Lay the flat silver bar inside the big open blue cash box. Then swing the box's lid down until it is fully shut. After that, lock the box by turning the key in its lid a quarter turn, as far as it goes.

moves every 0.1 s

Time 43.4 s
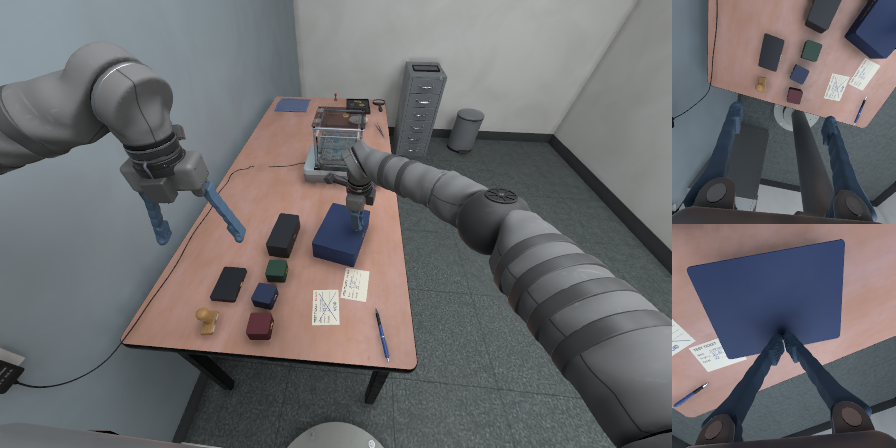C546 R517652393504599509533490594001e559570318 L437593331500600500600500504124e365545293

R500505500501513502500
R500505500501528503500
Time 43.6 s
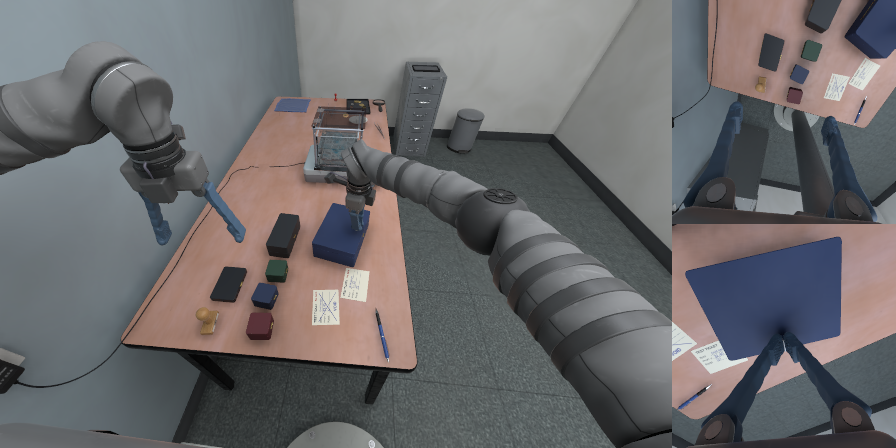C546 R517652393504599509540490591001e558570318 L437593331500600500600500504124e365545294

R500505500502544505500e501510498
R500505500502557506500
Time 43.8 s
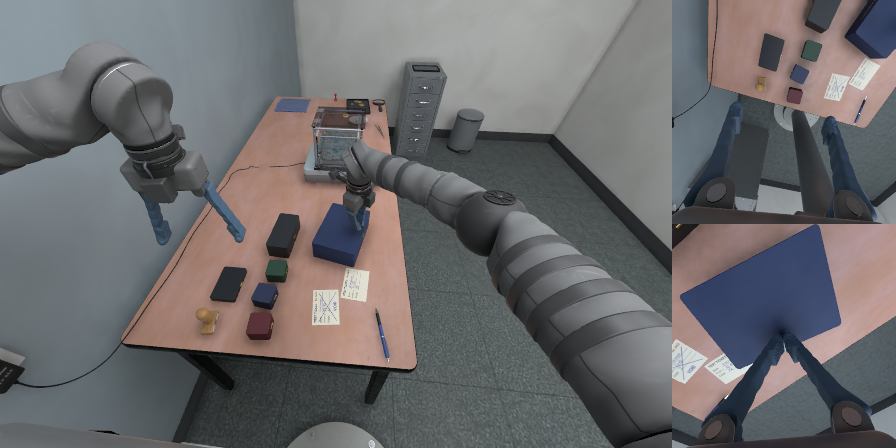C546 R517652393504600509562490578001e558570318 L437593331500600500600500504124e365545294

R500505500503564507500
R500505500503567507500
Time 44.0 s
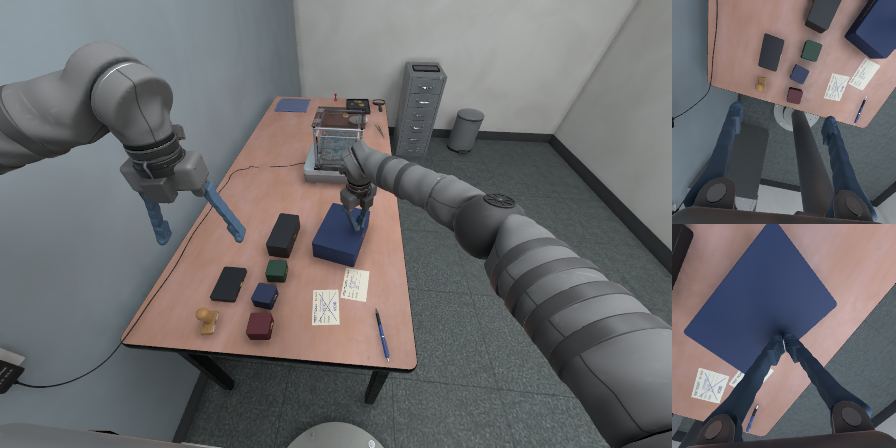C546 R517652393504600509586492551001e558572317 L437593331500600500600500504124e365545294

R500505500503565507500
R500505500503561506500
